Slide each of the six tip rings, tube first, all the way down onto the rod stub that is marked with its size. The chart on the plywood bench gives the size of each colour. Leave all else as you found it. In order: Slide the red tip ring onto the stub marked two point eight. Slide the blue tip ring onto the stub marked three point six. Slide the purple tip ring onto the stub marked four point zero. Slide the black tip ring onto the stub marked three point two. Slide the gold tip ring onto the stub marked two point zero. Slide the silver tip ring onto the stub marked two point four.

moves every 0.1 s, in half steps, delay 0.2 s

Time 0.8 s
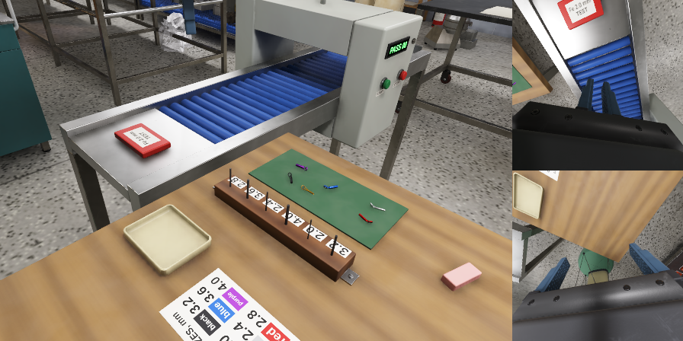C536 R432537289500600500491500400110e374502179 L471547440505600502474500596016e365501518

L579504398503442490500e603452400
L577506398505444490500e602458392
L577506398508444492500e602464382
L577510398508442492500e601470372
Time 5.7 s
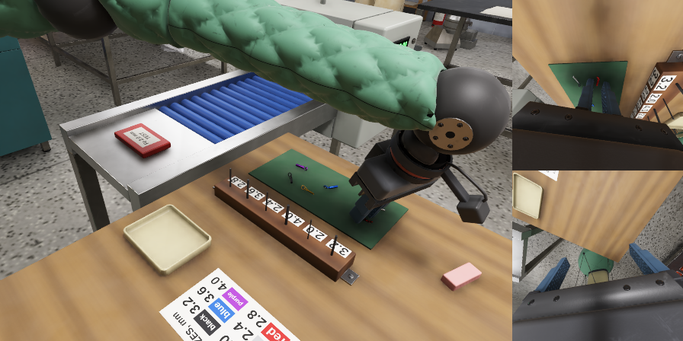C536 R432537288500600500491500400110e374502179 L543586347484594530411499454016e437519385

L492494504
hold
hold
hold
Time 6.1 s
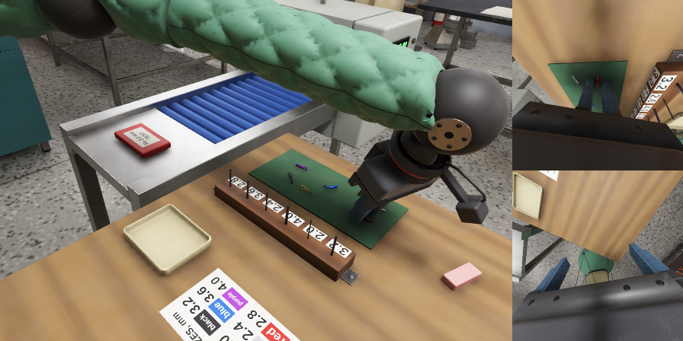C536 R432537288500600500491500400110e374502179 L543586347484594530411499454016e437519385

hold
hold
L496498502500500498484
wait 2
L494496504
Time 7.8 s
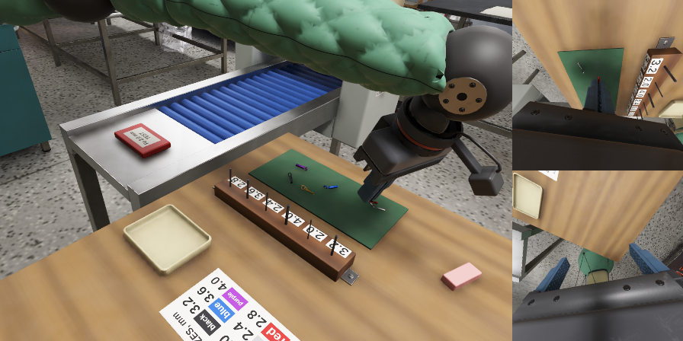C536 R432537288500600500491500400110e374502179 L543574347485594530411500454002e436512388

L465456512469512488500e487454595
L457472512463516488500e482464611
L447488515455520486500e477484639
L443498515449522485500
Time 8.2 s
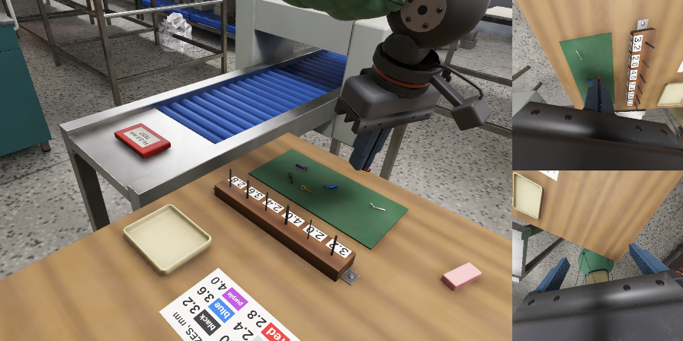C536 R432537288500600500491500400110e374502179 L537563349494599515408500462002e433496410

L439502517445524487500
L433502516441526489500
L427506518433528492500e466590656
R498498500 L419506518426530494500e462618650
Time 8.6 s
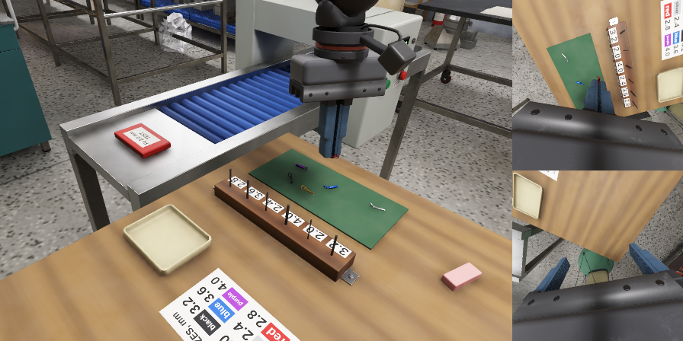C536 R432537288500600500491500400110e374502179 L526562351505598483403500476002e426493442

L415506519422532496500e459644636
L419508516424532500500e464658606
L423512516428530504500e468656578
L433516514436528505500e475640551
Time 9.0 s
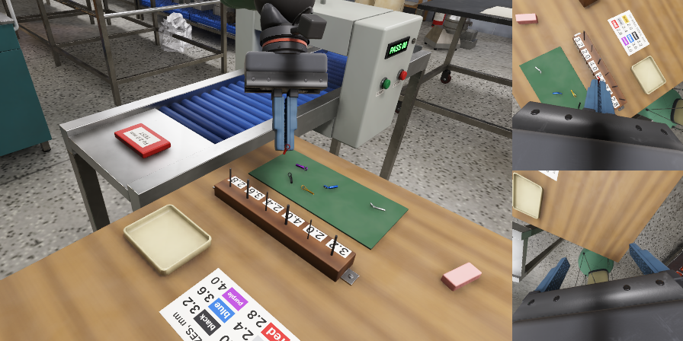C536 R432537288500600500491500400110e374502178 L510563354502578438400500497002e416512475

L445520511448522507500e481620527
L458524504462516506500e490606509
L472526503476510503500e498594496
L484522501488506503500e501570490
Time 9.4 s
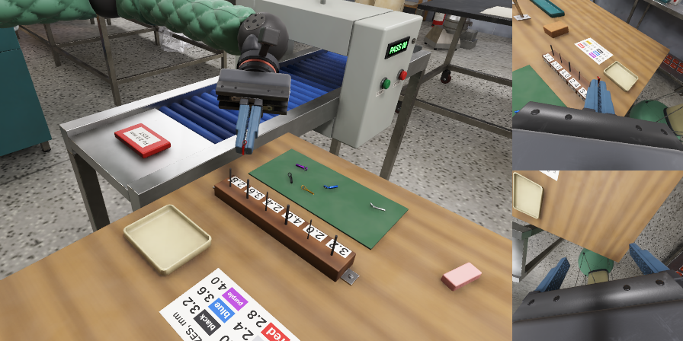C536 R432537289500600500491500400110e374502179 L497566357486545412401500516002e409538489

L494516500e503548488
hold
hold
R498498500
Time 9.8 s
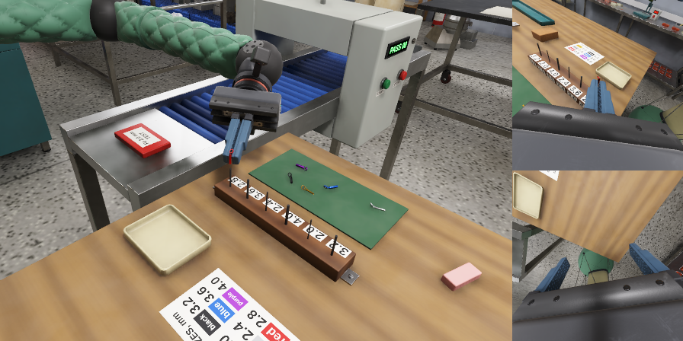C536 R432537289500600500491500400110e374502179 L494571358481534408402500521002e407552490

hold
hold
hold
hold
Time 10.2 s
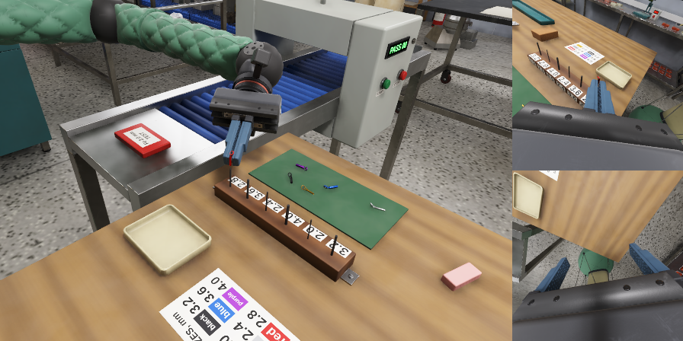C536 R432537289500600500491500400110e374502179 L494571358480535408402500521002e407552490

hold
L494494498
hold
hold
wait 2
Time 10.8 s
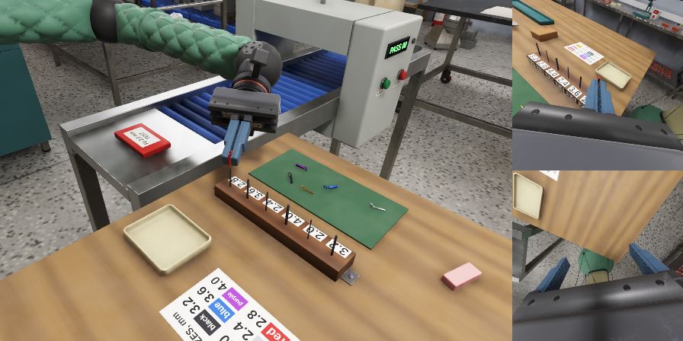C536 R432537289500600500491500400110e374502179 L493571358480535408402500521002e407552490

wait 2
L500502500
L502506500e507528486
L500506498e509530483
L498504498e507528486
L498500498
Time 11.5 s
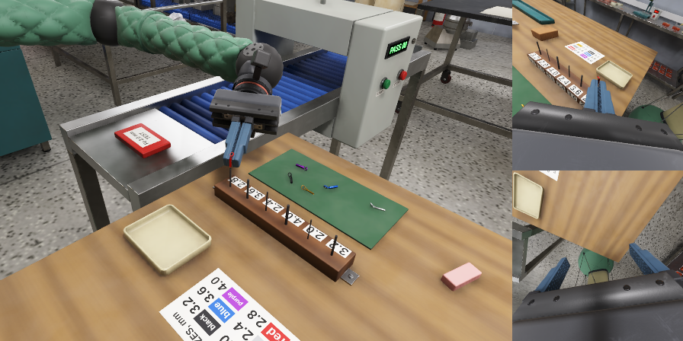C536 R432537289500600500491500400110e374502179 L494572358480535408402500521002e407554490

R496496498 L496502500
L498504498
R498498498 L498504498
L498500498
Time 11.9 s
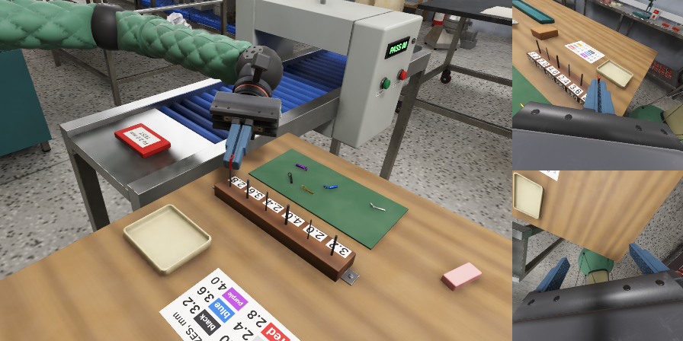C536 R432537289500600500491500400110e374502179 L494573358481534408402500521002e407557489

hold
hold
L498502500
L498504500
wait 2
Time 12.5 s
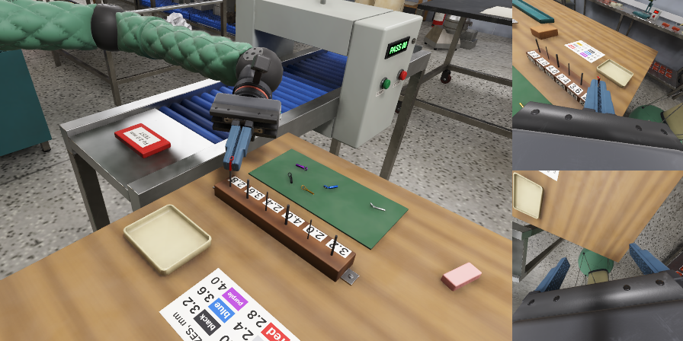C536 R432537289500600500491500400110e374502179 L494573358480534408402500521002e407557489

hold
L498498500
L498500500
L498504500
L498504500
L498506500
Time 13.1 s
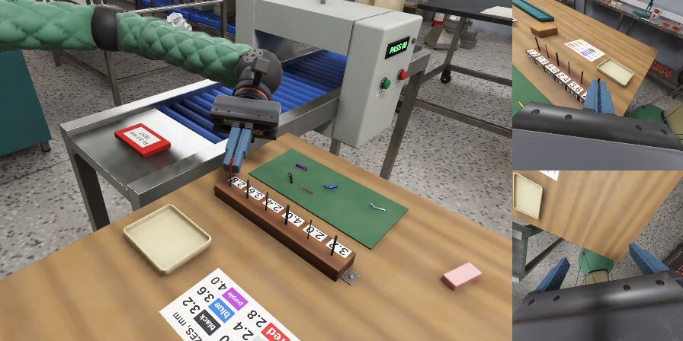C536 R432537289500600500491500400110e374502179 L494574358480534408402500521002e407557489

L498504500
L498504500
L498504500
hold
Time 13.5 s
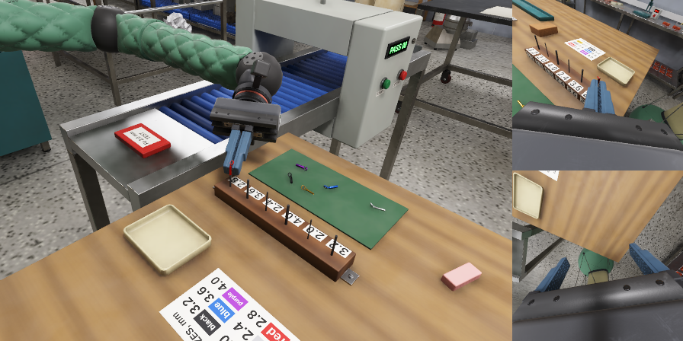C536 R432537289500600500491500400110e374502179 L494575358480534408402500521002e406558489

L498504500
hold
hold
hold
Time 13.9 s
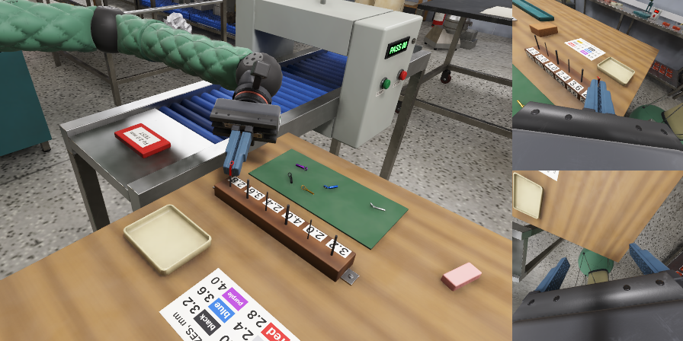C536 R432537289500600500491500400110e374502179 L494576358480534408402500521003e406559489

L498500500502500500513
hold
hold
hold
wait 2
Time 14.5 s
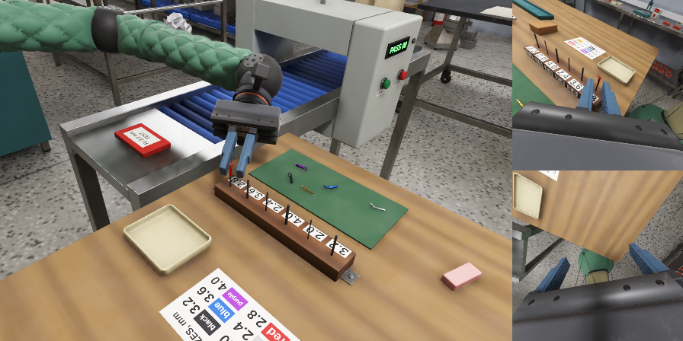C536 R432537289500600500491500400110e374502179 L494576358480534408402500521016e406559489

hold
hold
L498482502
L500464506
L509440510508506498500
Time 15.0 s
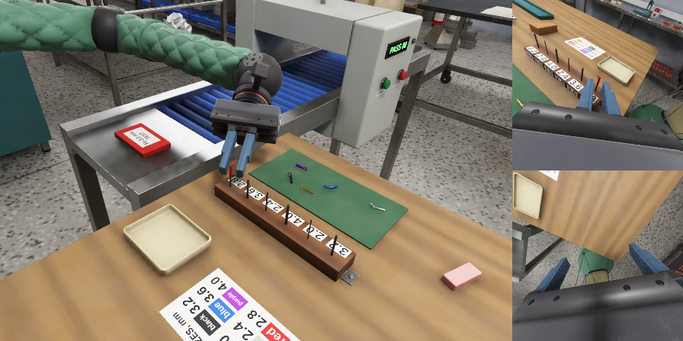C536 R432537289500600500491500400110e374502179 L494576358480535408402500521016e406558489

L521428509522516493500
L540436504543530484500e572410418
L560460503561544477500e592388377
L572478502570550466500e592388353
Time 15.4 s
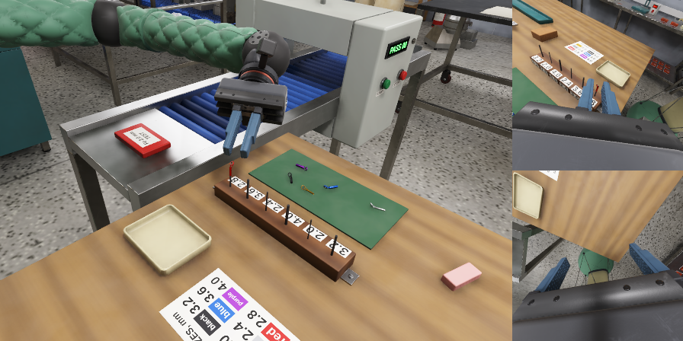C536 R432537289500600500491500400110e374502179 L496566360477541412403500526016e409552487

L578486506572554458500e584392341
R496496498 L577490510569554450500e560404357
L577488512565556442500e543412374
R496496502 L579494514561556435500e527428402
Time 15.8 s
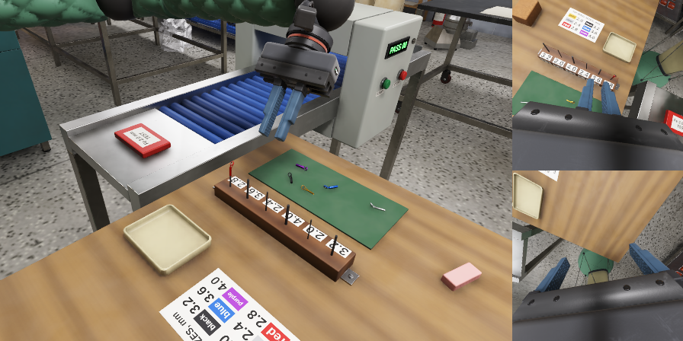C536 R432537289500600500491500400110e374502179 L510561361466579449417501556016e425529463

L581504512554558429500e514446433
L575528512544554430500e506476470
L565554511533548436500e502504496
R498498504 L546574508522534453500e500524506
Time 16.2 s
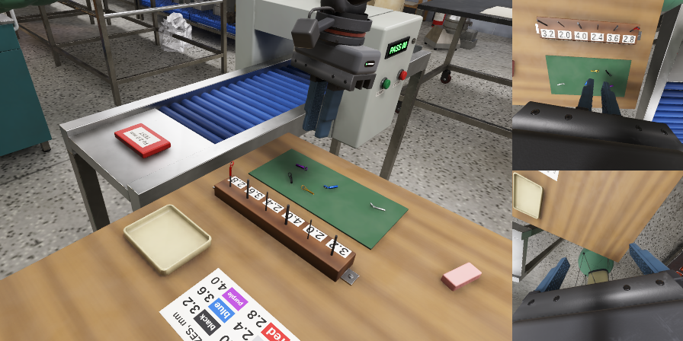C536 R432537288500600500491500400110e374502179 L526560363496600496446501584016e430512446

L526580505510522469500
L510572503505510484500
L502554502502504494500
R496496500 L498532500
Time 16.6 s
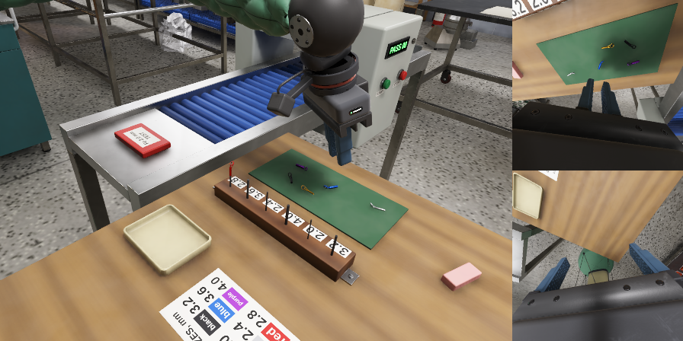C536 R432537288500600500491500400110e374502179 L537574364530595510470500595016e430514448

L496518502
L496504502
hold
hold
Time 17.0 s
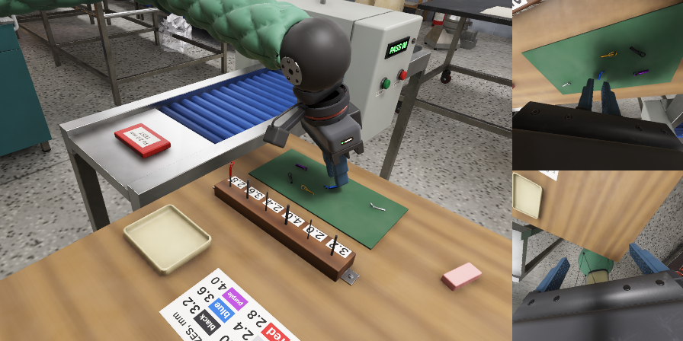C536 R432537288500600500491500400110e374502178 L537582364533594510471500596016e430518449

hold
hold
hold
R498496502
hold
hold
L498498502
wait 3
L498496504
hold
hold
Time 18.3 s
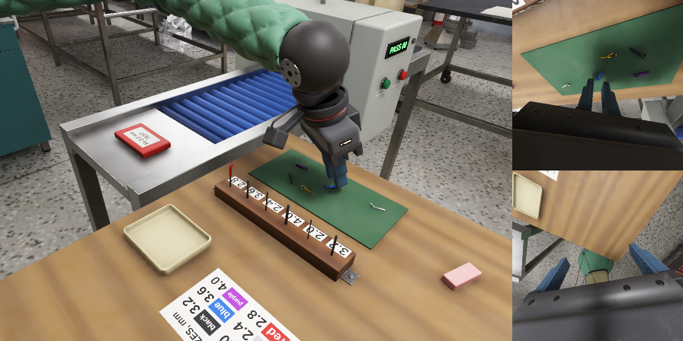C536 R432537288500600500491500400110e374502179 L537583364533594510471500596016e430518449

hold
L498502502500502500500
L498508502500506500500
L498510504
L498510504500504500500
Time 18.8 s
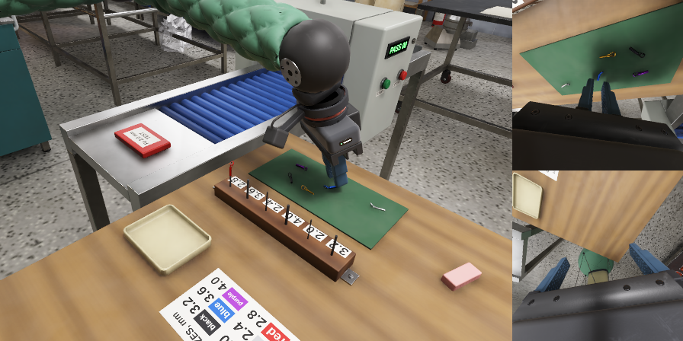C536 R432537288500600500491500400110e374502179 L537583364533594510472500596016e430518449

L496506502
L496504500e505506486
L498500500
R498498502
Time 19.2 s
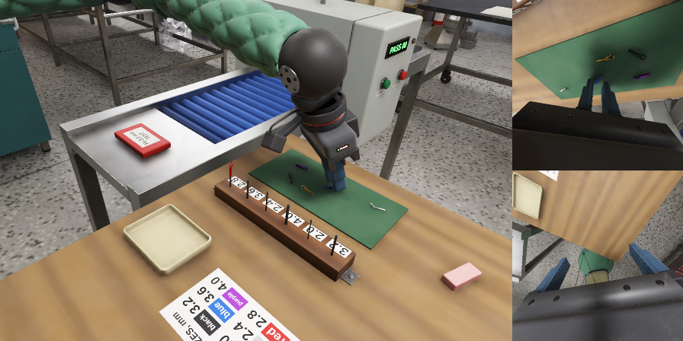C536 R432537288500600500491500400110e374502179 L537585365533594509475500597016e430520450

L498498502
L498498502500500500484
hold
hold
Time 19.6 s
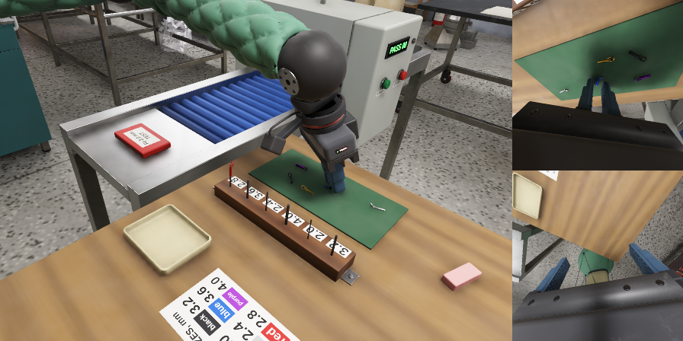C536 R432537288500600500491500400110e374502179 L537586365533594509475500597016e430519450

hold
hold
hold
hold
hold
